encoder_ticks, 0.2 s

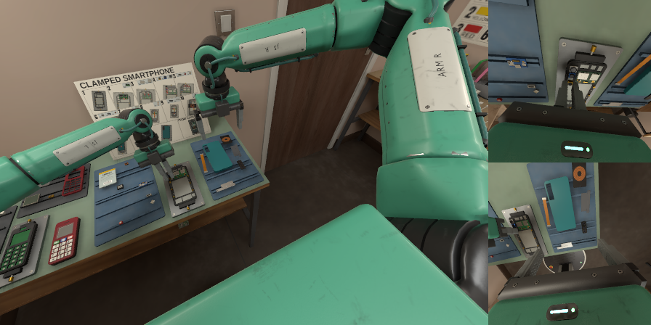R joints 120 36 -118 105 -69 77 -119, 566 -172 197, 0 -1 -100, -1 -100 1, 110. L joints 83 19 -92 77 -76 89 -124, 596 33 42, -34 -11 -93, 0 -99 12, 9. Torso joints 587. Base. Camera 127 -35 556, 59 -29 -75, -44 -90 0
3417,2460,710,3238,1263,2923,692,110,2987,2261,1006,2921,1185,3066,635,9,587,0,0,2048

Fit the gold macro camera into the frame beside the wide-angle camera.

3417,2460,710,3238,1263,2923,692,110,2984,2260,1004,2919,1182,3063,634,7,587,0,0,2048
